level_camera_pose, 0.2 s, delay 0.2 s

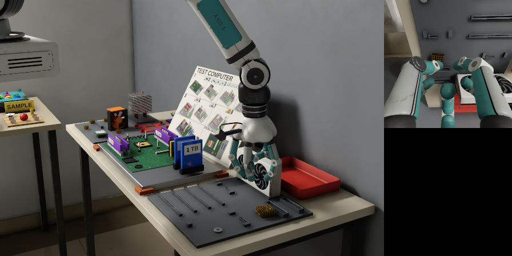R 160 437 1061, 6 100 3, 46 -6 89, 42, tips 0 -29 147, 27 -9 147, 21 30 146, 12 -17 93, -35 -12 147. Base. Camera 555, 0 29 96, 100 0 0
R540609515506600503546494589042t500500500i500500500m500500500r500500500l500500500 B500500500

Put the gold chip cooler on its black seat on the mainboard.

R544626509508600502555494584041r500500501l500501500
